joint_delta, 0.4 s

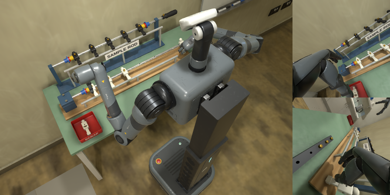R joints -6 62 -13 95 100 -49 -105, 477 -404 89, 44 -6 -90, 9 100 -2, 33, tips 17 22 123, 26 72 125, 6 71 125, -13 40 66. L joints 8 20 13 137 24 -109 8, 469 336 372, 0 0 -100, -100 0 0, 96, tips 17 13 122, 29 -106 123, 6 -107 125, -18 -107 121. Torso joints 833. Base. Camera -323 515 1390, 44 -30 -85, -63 -78 -4

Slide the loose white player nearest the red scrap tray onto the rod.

R413427572509527593294501t500500500i500500500m500500500r500500500 L500500500499500501499500 B500500500
